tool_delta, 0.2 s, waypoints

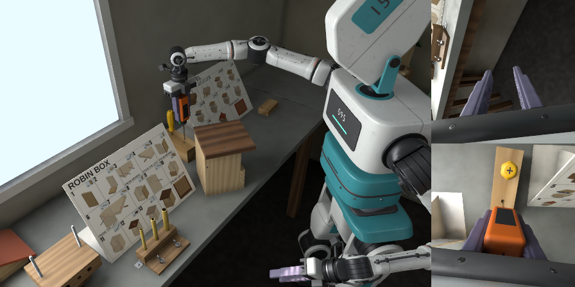R -145 775 1207, 1 100 0, 70 0 71, 42. L 187 995 611, -73 62 29, 68 72 17, 40. Base. Camera 985, -1 61 79, 100 1 0

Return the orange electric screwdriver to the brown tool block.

R500500510501501500490 L500500500500500500500 B500500500
